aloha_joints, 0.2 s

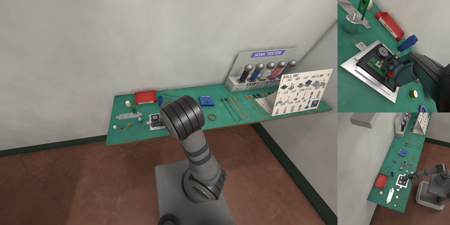R joints -43 25 -26 129 37 -8 -12, 467 103 812, 2 1 -100, 100 -7 2, 20, tips 12 23 105, 20 56 105, 5 56 105. Torso joints 503. Base. Camera 14 145 1469, 62 -12 -78, -18 -98 0
[-0.750, 0.432, -0.460, 2.245, 0.638, -0.137, -0.201, 0.25, 0.012, 0.023, 0.105, 0.020, 0.056, 0.105, 0.005, 0.056, 0.105, 0.503, 0.000, 0.000, 0.000]

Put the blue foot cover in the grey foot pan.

[-0.883, 0.397, -0.604, 2.248, 0.693, -0.073, -0.249, 0.44, 0.013, 0.013, 0.105, 0.020, 0.066, 0.105, 0.005, 0.066, 0.106, 0.503, 0.000, 0.000, 0.000]
